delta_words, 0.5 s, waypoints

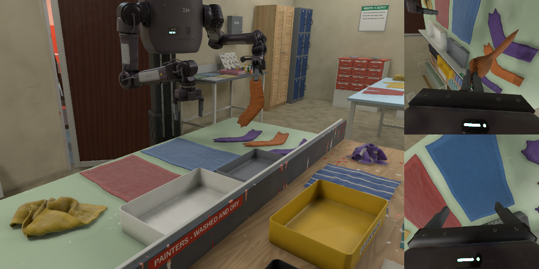R -61 352 1335, 0 100 0, 87 0 49, 110. L 290 242 1668, -15 72 -68, 31 69 66, 4. Base. Camera 562, 0 31 95, 100 0 0

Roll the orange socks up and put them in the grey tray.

R right 0 tipaway 0 L right 19 up 10 near 80 tipnear 2 open 1
